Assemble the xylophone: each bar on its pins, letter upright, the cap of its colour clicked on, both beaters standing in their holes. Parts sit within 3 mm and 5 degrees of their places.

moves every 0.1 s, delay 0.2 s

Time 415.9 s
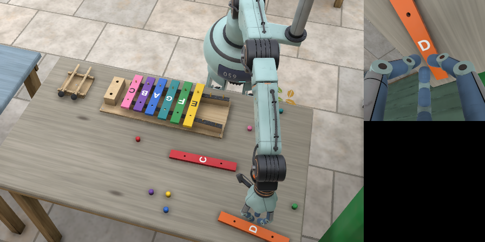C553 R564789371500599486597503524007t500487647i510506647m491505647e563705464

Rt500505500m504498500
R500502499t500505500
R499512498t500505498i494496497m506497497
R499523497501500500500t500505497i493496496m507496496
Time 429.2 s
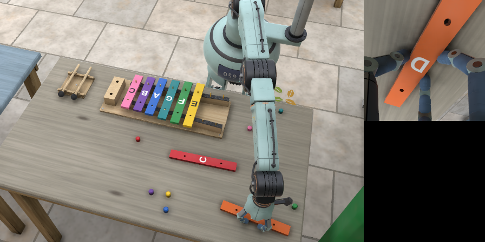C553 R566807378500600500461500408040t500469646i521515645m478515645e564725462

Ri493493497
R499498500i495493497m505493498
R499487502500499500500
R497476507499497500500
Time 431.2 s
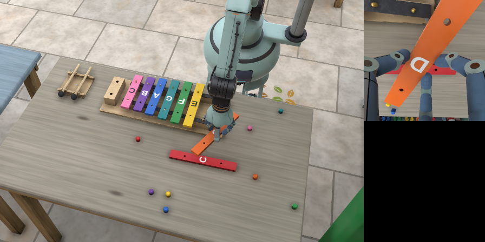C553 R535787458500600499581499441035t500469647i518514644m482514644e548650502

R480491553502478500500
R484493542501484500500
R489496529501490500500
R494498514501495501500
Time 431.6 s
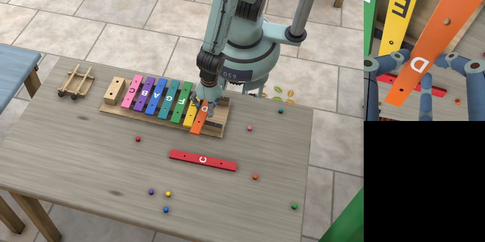C553 R526783480501600499595499469035t500469647i518514644m482514644e546643514

hold
R500500500
R500500500501500500500
hold
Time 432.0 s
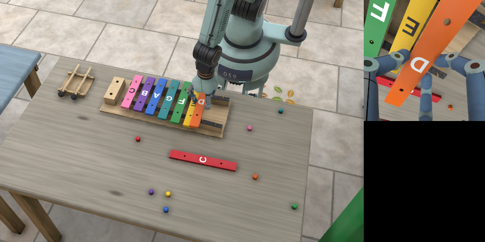C553 R525783484500600500596500474035t500469647i518514644m482514644e545642516

hold
B499501500
B493505500
B486510501
B483513501
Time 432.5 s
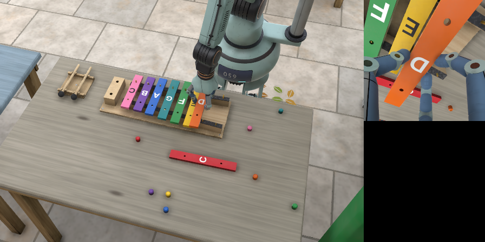C553 R525783484500600501597500474035t500469647i518514644m482514644e546642516

B488510500
hold
hold
hold
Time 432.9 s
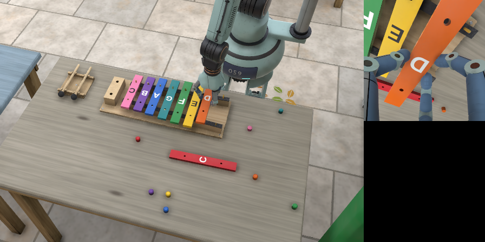C553 R532782489500600500597500474035t500469647i518514644m482514644e552642520

hold
hold
hold
hold
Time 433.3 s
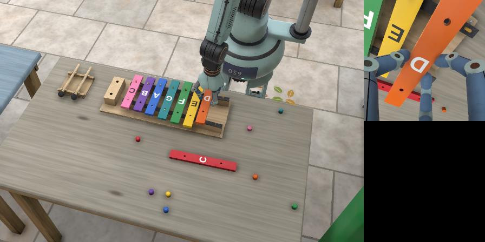C553 R531783488500600500597500474035t500469647i518514644m482514644e551642520

R501507501500500501500
R502513501
R501517501500500501500
R500518501
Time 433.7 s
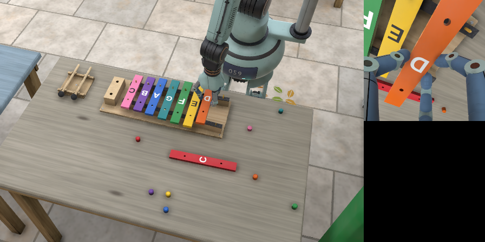C553 R531785488499600501597501474035t500469647i518514644m482514644e550644518

R500518501
R500515500
R500513500
R500511500
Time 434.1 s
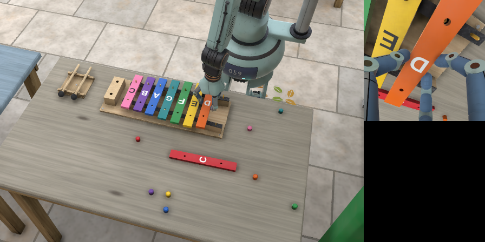C553 R531792488499600501597501474035t500469647i518514644m482514644e547648512

R500507500
hold
hold
Rt500508498i497495499m503495499
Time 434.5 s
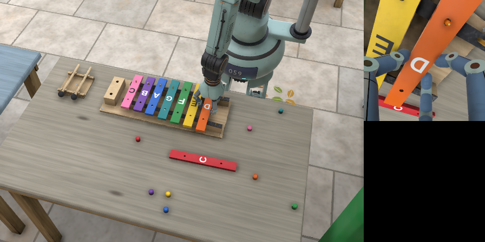C553 R531796488498600500597502474035t500469646i517515644m482515644e546650509

Rt500503499i499498499m501498499
Rt500499500i501500500m499500500
Rt500497500i503501500m497501500
Rt500495500i505502500m495502500
Rt500495500i511503502m490503502
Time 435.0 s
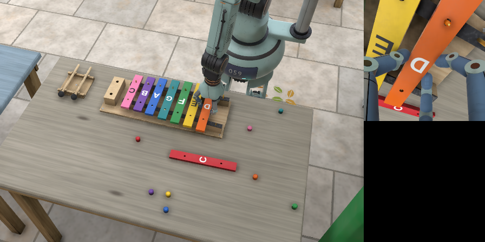C553 R531796488498600500597502474037t500468647i518515644m482515644e546650509

Rt500495500i510502502m490502502
hold
R499498499t500495500i504500501
R499487498499501500500m498500501
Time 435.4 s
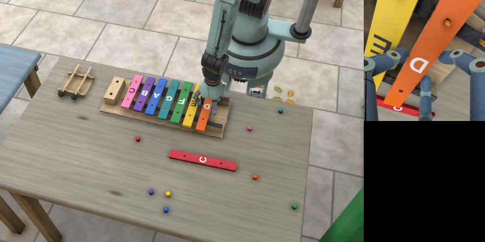C553 R531796488499600500597502474052t500464646i528518646m472518646e546651509

R499477494499504500500t500491500i505502500m495502500
R497480478500516500500t500495500m495502500
R494488459500528500500t500500501
R493496452500535500500t500503500i502501500
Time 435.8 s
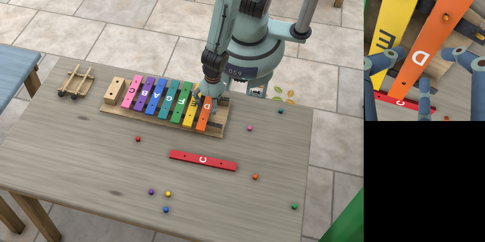C553 R531790486498600499595501469061t500458646i532518646m468519646e549647513

R493500455500538499500t500503500
R494502459499538499500
R494502460499538500500
R495502459499539500500
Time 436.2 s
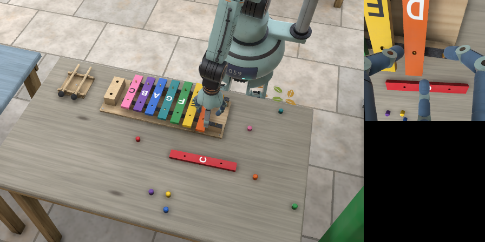C553 R528788467499600501566501425064t500460646i534520646m465520646e548652506

R494502459499538500500
R494502457499538499500
R494502456499536499500
R494502463499528500500
